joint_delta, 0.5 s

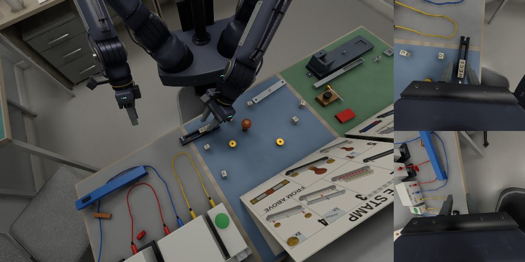R joints -25 -7 -33 132 -52 27 108, 386 -314 128, 50 -9 -86, -86 -17 -49, 32. L joints -24 37 4 107 7 23 128, 442 -70 79, 17 -50 -85, -95 -32 0, 32. Torso joints 440. Camera 734 -87 705, -40 -3 -92, 19 98 -12

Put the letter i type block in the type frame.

R443587613532652406766500 L636367481537529578440500
